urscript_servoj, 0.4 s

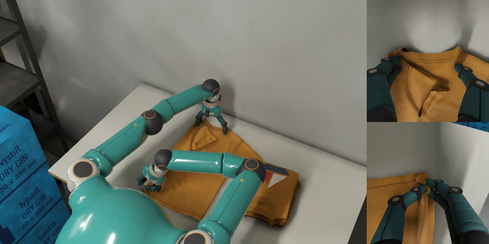R joints 120 27 -79 117 82 -62 21, 299 168 32, -6 43 -90, -11 89 43, 0, tips 0 -10 145, 12 3 147, -12 1 146. L joints 118 28 -76 21 -91 87 -65, 721 151 18, 5 2 -100, 10 -99 -1, 109, tips 0 64 146, 12 -62 147, -12 -63 147. Torso joints 351. Camera -362 -589 1327, 55 46 -70, 60 -80 -5
servoj([2.0957, 0.4786, -1.3711, 2.0502, 1.4273, -1.0761, 0.3703]) # right
rq_move(255) # right
set_thumb([0.000, -0.010, 0.145]) # right
set_index([0.012, 0.003, 0.147]) # right
set_middle([-0.012, 0.001, 0.146]) # right
servoj([2.0578, 0.4818, -1.3254, 0.3699, -1.5854, 1.5231, -1.1337]) # left
rq_move(34) # left
set_thumb([0.000, 0.064, 0.146]) # left
set_index([0.012, -0.062, 0.147]) # left
set_middle([-0.012, -0.063, 0.147]) # left
set_torso([0.351])

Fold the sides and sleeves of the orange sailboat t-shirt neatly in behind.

servoj([2.0951, 0.4780, -1.3715, 2.0482, 1.4279, -1.0757, 0.3687]) # right
set_thumb([0.000, 0.019, 0.128]) # right
set_index([0.012, -0.019, 0.133]) # right
set_middle([-0.012, -0.021, 0.133]) # right
servoj([2.0403, 0.5402, -1.3245, 0.4916, -1.5961, 1.4752, -1.0846]) # left
rq_move(36) # left
set_thumb([0.000, 0.065, 0.146]) # left
set_middle([-0.012, -0.061, 0.147]) # left
